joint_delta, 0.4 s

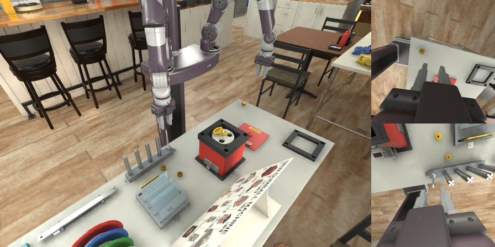R joints 38 8 45 114 0 13 -37, 268 -352 202, 0 0 -100, -2 -100 0, 34. L joints 23 17 28 113 0 22 70, 354 312 235, 0 0 -100, 100 5 0, 30. Torso joints 778. Base. Camera 835 -742 772, -57 52 -64, 69 73 -2

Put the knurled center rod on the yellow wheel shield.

R500543526474499457502500 B500500500
